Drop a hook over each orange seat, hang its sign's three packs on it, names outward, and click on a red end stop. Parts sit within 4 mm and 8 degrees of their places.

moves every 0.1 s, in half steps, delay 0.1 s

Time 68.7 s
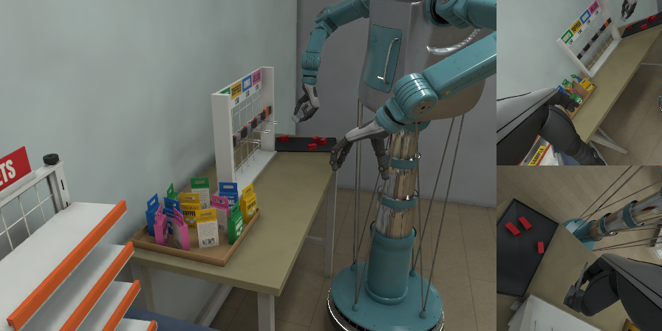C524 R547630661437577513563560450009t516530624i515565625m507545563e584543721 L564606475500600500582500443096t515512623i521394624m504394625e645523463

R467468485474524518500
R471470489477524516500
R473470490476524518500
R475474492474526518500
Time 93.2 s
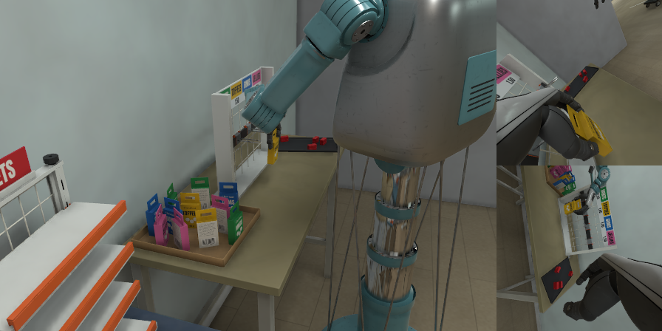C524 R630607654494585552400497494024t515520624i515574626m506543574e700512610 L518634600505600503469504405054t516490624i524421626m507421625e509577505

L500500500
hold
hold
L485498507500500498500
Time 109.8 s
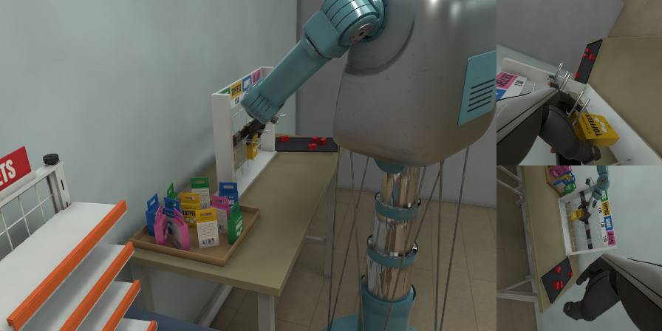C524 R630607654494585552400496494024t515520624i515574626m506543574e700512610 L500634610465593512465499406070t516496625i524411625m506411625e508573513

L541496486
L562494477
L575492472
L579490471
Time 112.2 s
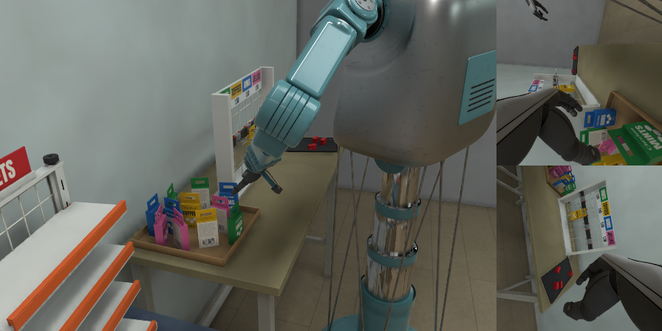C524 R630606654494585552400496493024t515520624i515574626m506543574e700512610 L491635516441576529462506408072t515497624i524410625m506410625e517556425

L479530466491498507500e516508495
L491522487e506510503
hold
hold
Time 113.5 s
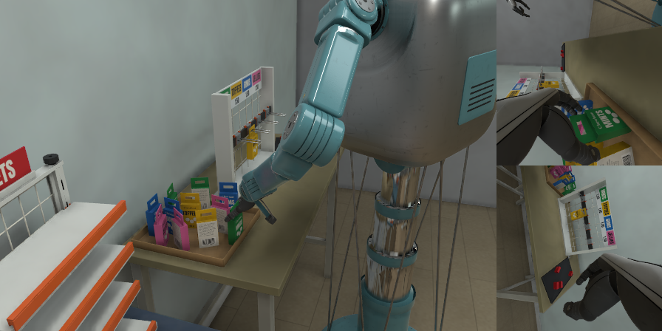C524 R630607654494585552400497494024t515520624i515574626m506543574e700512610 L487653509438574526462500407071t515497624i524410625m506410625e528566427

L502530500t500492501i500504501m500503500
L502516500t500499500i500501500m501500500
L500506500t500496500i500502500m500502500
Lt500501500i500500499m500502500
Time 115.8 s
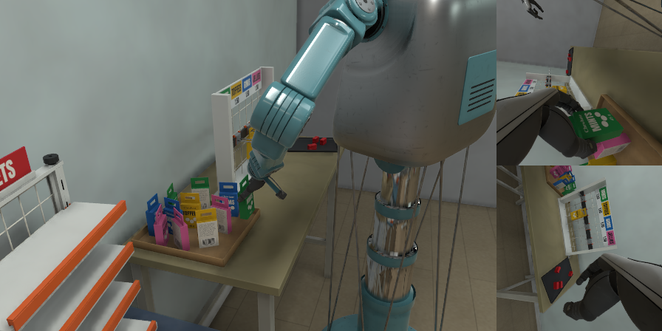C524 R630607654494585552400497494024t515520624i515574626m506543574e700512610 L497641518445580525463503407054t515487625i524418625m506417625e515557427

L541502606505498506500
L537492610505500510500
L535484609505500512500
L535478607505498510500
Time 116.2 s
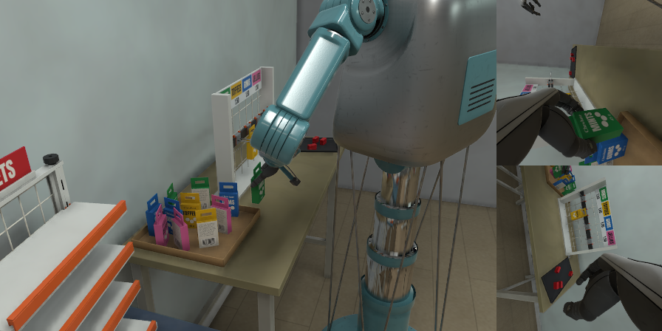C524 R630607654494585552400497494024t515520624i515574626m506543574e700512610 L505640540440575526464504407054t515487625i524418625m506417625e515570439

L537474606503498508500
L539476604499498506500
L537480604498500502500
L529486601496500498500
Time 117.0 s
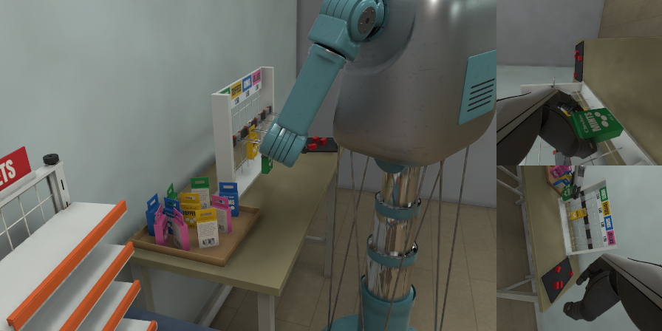C524 R630607654494585552400497494024t515520624i515574626m506543574e700512610 L512634577437574523466500406054t515487625i524418625m506417625e519587473

hold
hold
L484498505498500498500
L469498511496500496500
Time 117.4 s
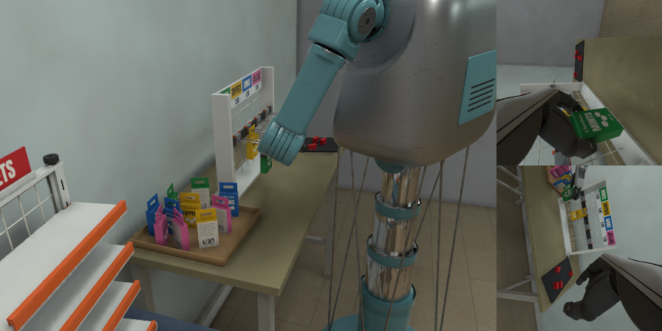C524 R630607654494585552400496494024t515520624i515574626m506543574e700512610 L512634577438575523466500406054t515487625i524418625m506417625e518587474

L465498513
L469500511
L461500513
L448498518
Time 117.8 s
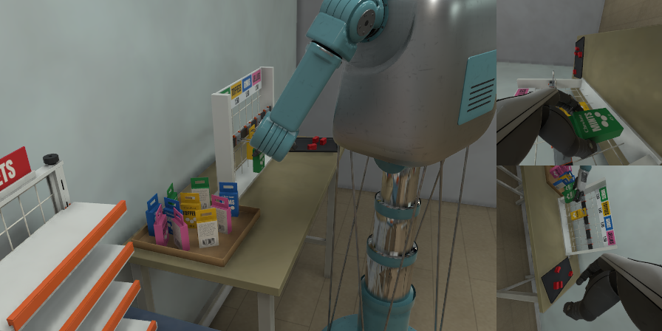C524 R630607654494585552400496494024t515520624i515574626m506543574e700512610 L505633580439576522466499406054t515487625i524418625m506417625e514585477

L444500521
L448500520
L461500515
L473502510
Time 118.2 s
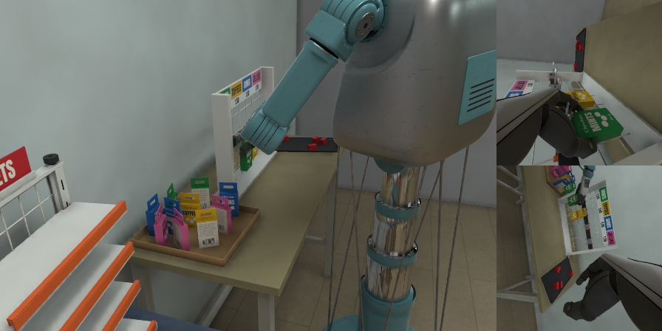C524 R630607654494585552400497494024t515520624i515574626m506543574e700512610 L494633584439576522466499406054t515487625i524418625m506417625e509582481

L486502505
hold
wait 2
Lt501497500i500501500m500501500
Lt501500500i500501500m500501500
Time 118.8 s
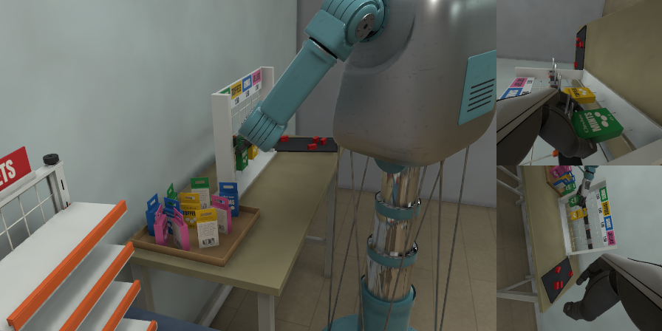C524 R630607654494585552400497494024t515520624i515574626m506543574e700512610 L491634585439576522466499406054t515487625i524418625m506417625e507581482

Lt500501500i500499500m500499500
Lt499502500i500498500m500498500
Lt499502500i500497500m500497500
Lt499503500i500497500m500497500
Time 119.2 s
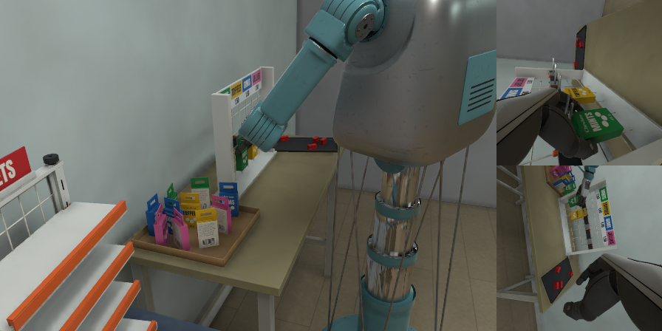C524 R630607654494585552400497494024t515520624i515574626m506543574e700512610 L491634585439576522466499406058t515489625i524416625m506416625e507581482

Lt500506500i500495500m500495500
Lt500506500
hold
hold
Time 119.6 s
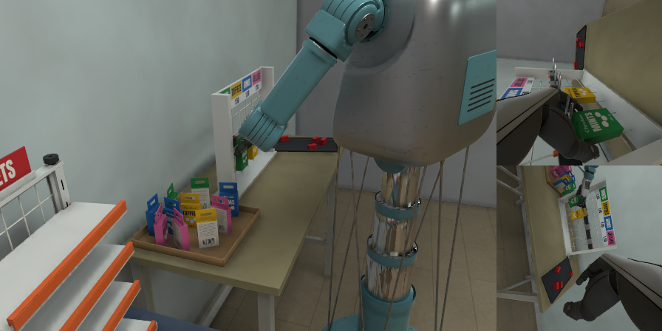C524 R630607654494585552400497494024t515520624i515574626m506543574e700512610 L491634585439576522466499406068t515494625i524411626m506411625e507581482

hold
hold
L515498493
L533496487
L552496480
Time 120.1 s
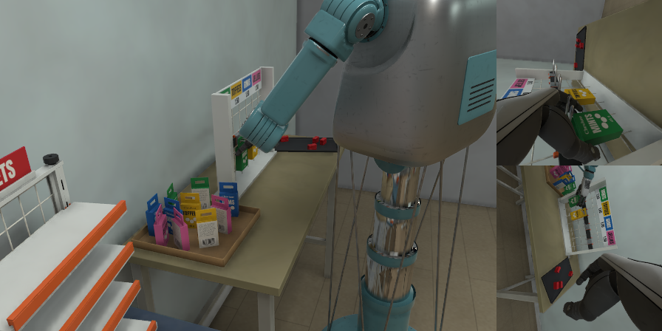C524 R630607654494585552400497494024t515520624i515574626m506543574e700512610 L493633584439576522466499406070t515495625i524411625m506411625e508581482

L562494477e518512479
L568492476e522514480
L566492478
L556494481
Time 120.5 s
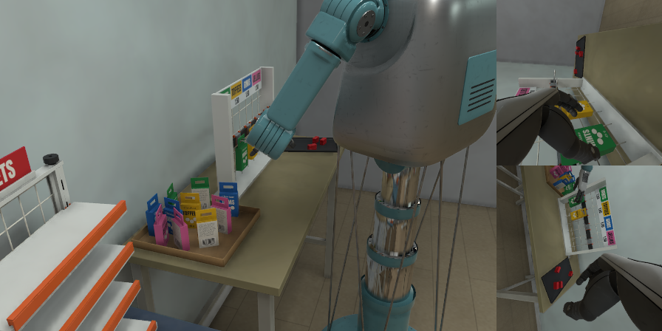C524 R630607654494585552400496494024t515520624i515574626m506543574e700512610 L506632579439576522466499406070t515495625i524411625m506411625e512584477

L541496486
L521498492
L506500497
hold
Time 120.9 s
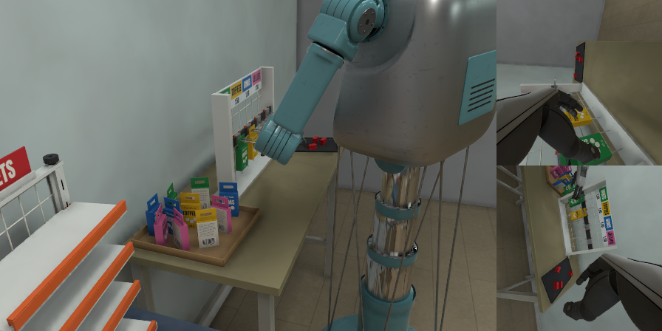C524 R630607654494585552400496494024t515520624i515574626m506543574e700512610 L513631577439576522466499406070t515495625i524411625m506411625e516586475

hold
hold
R500508500e502510498 L500508500e504510500
R500520500e504524496 L500520500e508526499
R500534500e504540496 L500536500e512542497
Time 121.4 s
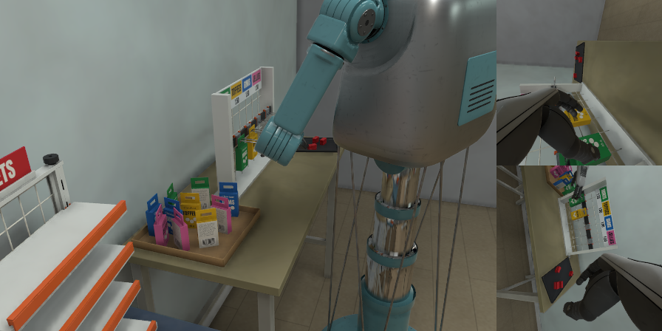C524 R630608654494585552400497494024t515520624i515574626m506543574e700513610 L513633577439576522466499406070t515495625i524411625m506411625e517587474

R500546500e502550498 L500546500e514550497
R500556500e502558500 L500556500e514552499
R500552500e500552500 L500550500e510550499
R500546500e500546500 L500546500e508548501
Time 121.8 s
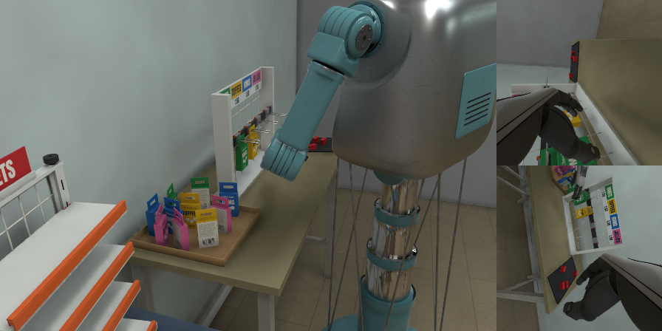C524 R630618654494585552400497493024t515520624i515574626m506543574e701523610 L513643577439576522466499406070t515495625i524411625m506411625e519597474

R500542500e500542500 L500542500e506546501
R500540500e500542500 L500542500e506546501
R500540500e500540500 L502540500e504546500
R500542500e500542500 L502542500e504546500
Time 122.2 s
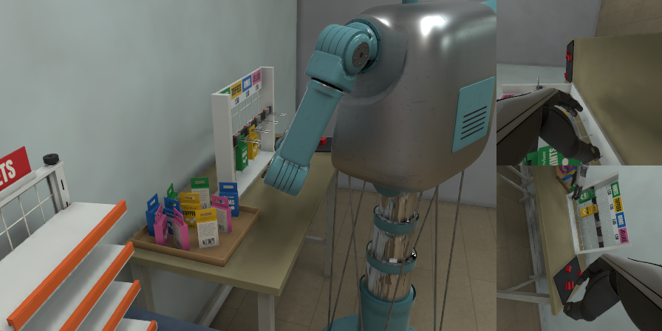C524 R630627654494585552400497493024t515520624i515574626m506543574e701533610 L513652577439576522466499406070t515495625i524411625m506411625e521607474

R500542500e500544500 L500542500e506546501
R500540500e500542498 L500540500e506546501
R500540500e502542498 L500540500e506546501
R500534500e502538496 L498534500e504546500
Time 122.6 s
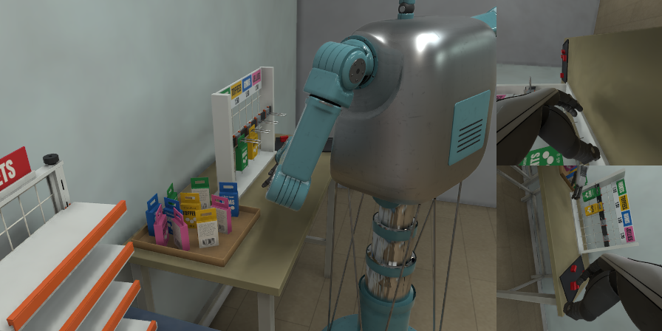C524 R630636654494585552400497494024t515520624i515574626m506543574e701542610 L514661577439576522466499406070t515495625i524411625m506411625e522616473

R500522500e502526496 L500522500e504540500
Re502512496 L500508500e504522500
Le504504500
hold
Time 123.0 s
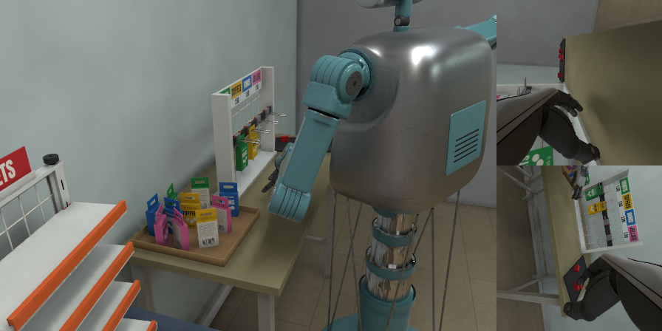C524 R630640654494585552400497493024t515520624i515574626m506543574e702548609 L513665577439576522466499406070t515495625i524411625m506411625e523624473

hold
hold
L498498500496506496500t500501499i500499500m500499500
L496494500493514493500
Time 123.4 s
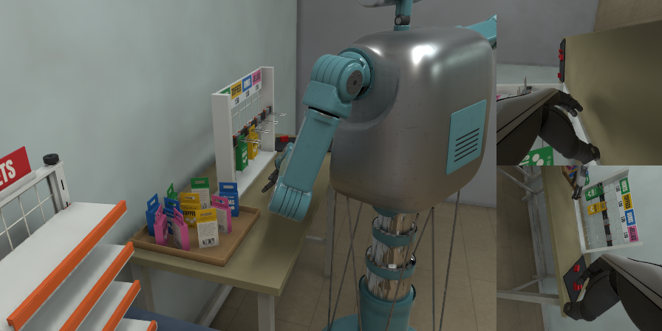C524 R630640654494585552400497493024t515520624i515574626m506543574e702548609 L514665577439576522465499406070t515495625i524411625m506411625e523624473

L490484499489524493500
L486476495489530491500t500501500
L483470488489534493500
L479466484491536493500
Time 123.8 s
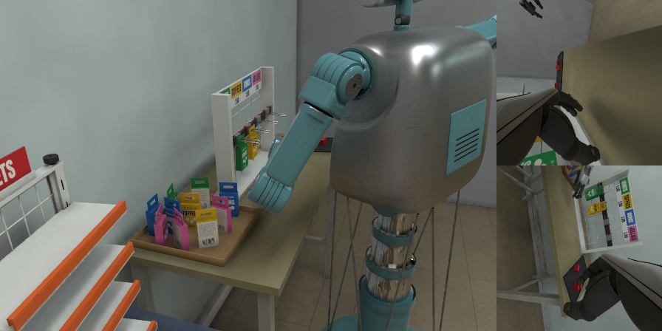C524 R630640654494585552400497493024t515520624i515574626m506543574e702548609 L512661576448581526449495414071t515497624i524410625m506410625e511618474

L476464480490538495500
L474464476492538495500
L472466473494538495500
L471466469494538497500
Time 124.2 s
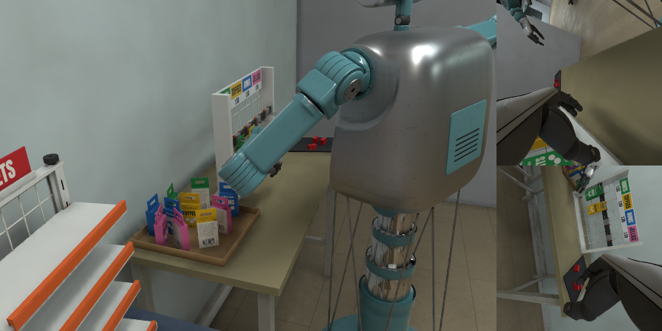C524 R630640654494585552400497493024t515520624i515574626m506543574e702548609 L507654572459584534427492432072t515497624i524410625m506410625e495605472

L467466467494538497500
L465466465494540495500
L461466462496540496500
L461464460498538498500
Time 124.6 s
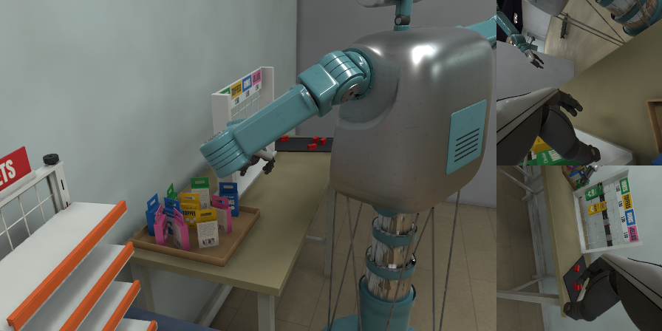C524 R630640654494585552400497493024t515520624i515574626m506543574e702548609 L500646565471586541411491456072t515497624i524410625m506410625e486590468

L457464458498538496500
L456466456498540496500
L450466455498540496500
L448472453501540494500
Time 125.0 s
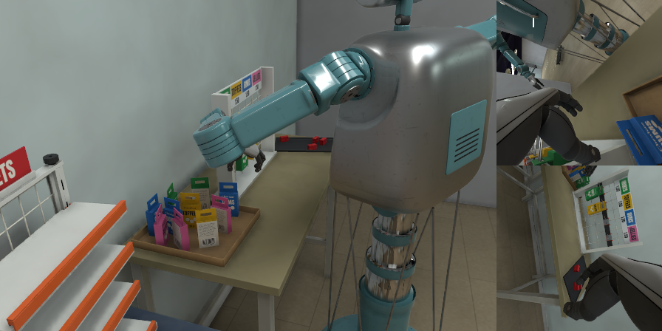C524 R630640654494585552400497493024t515520624i515574626m506543574e702548609 L492639556485587547402493483072t515497624i524410625m506410625e483582464

L446482453501538492500
L448494457501534492500
L463514469503528492500
L477528482503520494500
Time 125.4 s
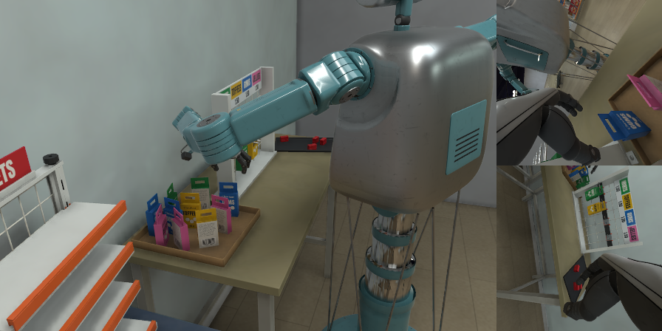C524 R630640654494585552400497493024t515520624i515574626m506543574e702548609 L481636547503587549400498509072t515497624i524410625m506410625e482580464

L491524493
L498510498500504500500
L500502500
hold
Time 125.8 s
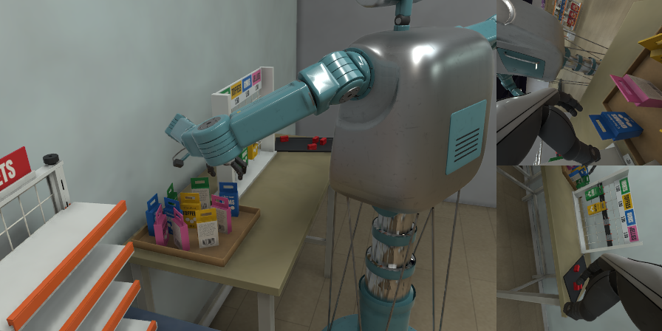C524 R630640654494585552400497493024t515520624i515574626m506543574e702548609 L480639545509586550401501516072t515497624i524410625m506410625e482583467

hold
L502516500500498502500
L502532500
L502548500500498500500
L500558500
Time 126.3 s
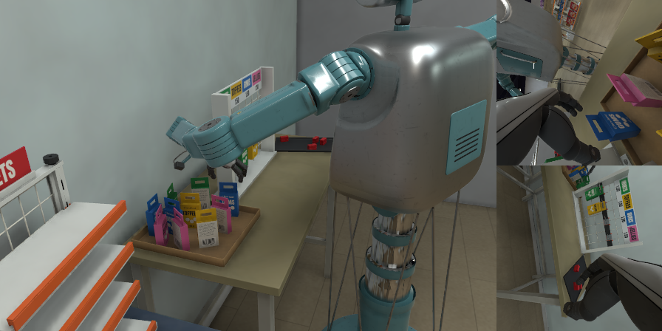C524 R630640654494585552400497493024t515520624i515574626m506543574e702548609 L480642545507586550401500515072t515497624i524410625m506410625e483584468

L500558500
L500550500t500497500i500502500m500503500
L500538500t500495500i500505500m500505500
L500530498t500498500i499500500m500501500
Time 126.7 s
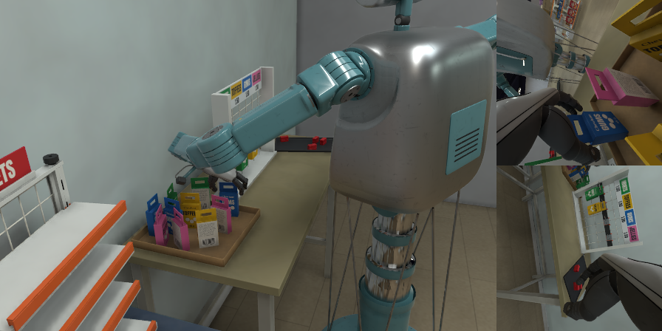C524 R630640654494585552400497493024t515520624i515574626m506543574e702548609 L480654545508586550401500515071t515496624i524410625m506410625e484589470

L500518498t500495500i499502500m500502500
Lt500498500i500502500
L500500500t500496500i500502500m500502500
Lt500498500i500501500m500502500
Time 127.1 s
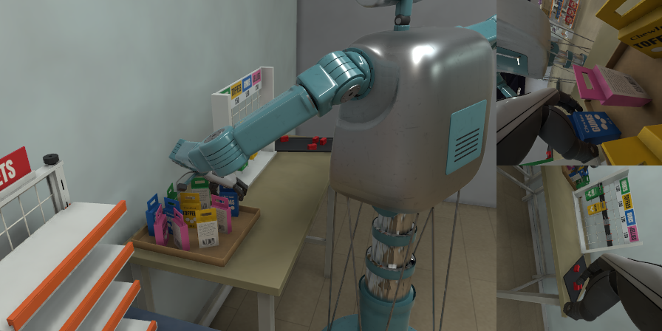C524 R630640654494585552400497493024t515520624i515574626m506543574e702548609 L480658545507586550401500515063t515492624i524414625m506414625e485591471

Lt500495500i500505500m500505500
hold
Lt500495500m500505500
Lt500499500i500500499m500500501
Lt500495500i500501500m500501500
Li500502500m500502500
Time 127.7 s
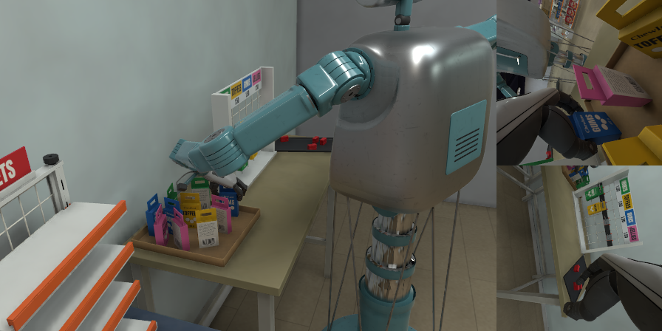C524 R630640654494585552400497493024t515520624i515574626m506543574e702548609 L480658545507586550401500515056t515488624i524418625m506418626e485591471

Lt500494500i500503500m500503499
hold
Li500503500
hold
L500496500m500503500
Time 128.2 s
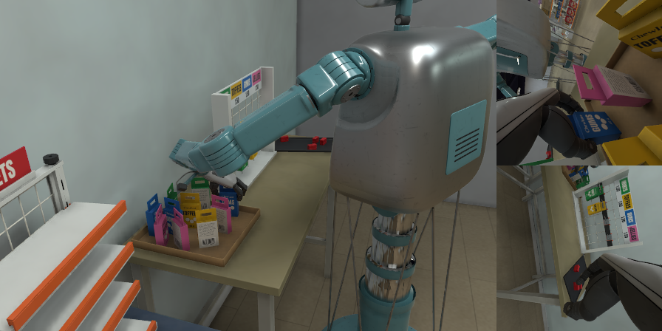C524 R630640654494585552400497493024t515520624i515574626m506543574e702548609 L480658545507586550401500515054t515487625i524418625m506418625e485591471

L500480500
L500460500498498500500
L504434500498496498500
L514416501496492496500
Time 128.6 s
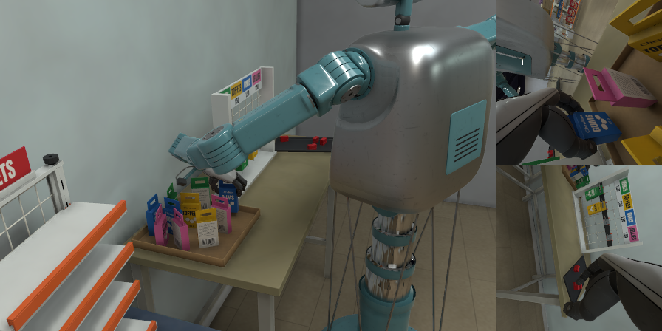C524 R630640654494585552400497493024t515520624i515574626m506543574e702548609 L480652545507587549401500514054t515487625i524418625m507418625e484589470

L536418507490482497500e489458467
L561436513484474501500
L576466525482470502500
L581490539482468504500
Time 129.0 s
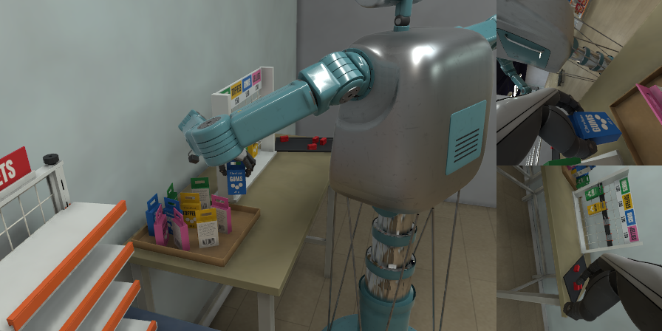C524 R630640654494585552400497493024t515520624i515574626m506543574e702548609 L489637547500591542400501499054t515487625i524418625m507418625e482581464

L582508553481468506500
L579516563485466507500
L578518573490464505500
L575516579494462503500
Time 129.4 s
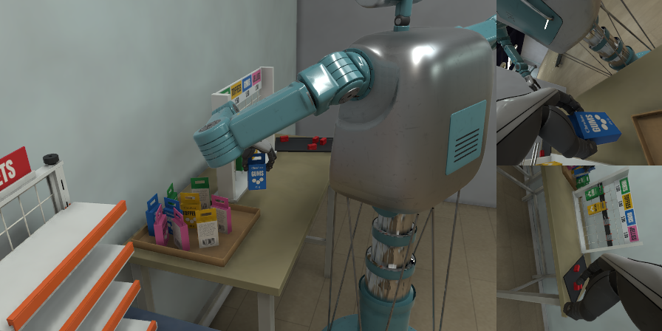C524 R630640654494585552400497493024t515520624i515574626m506543574e702548609 L505639558487595530403494475054t515487625i524418625m507418625e482585469

L571514586498462504500
L564512590504464504500
L560508592510464505500
L556502593512464503500
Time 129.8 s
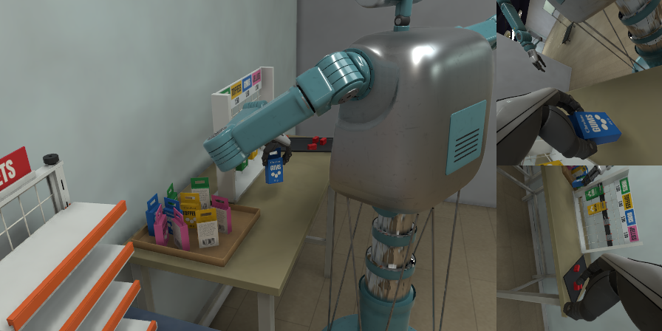C524 R630640654494585552400497494024t515520624i515574626m506543574e702548609 L519642576477594524413491451054t515487625i524418625m507418625e486594486

L552498595516464503500
L548494597518466506500
L544490598518466506500
L537486600518466506500
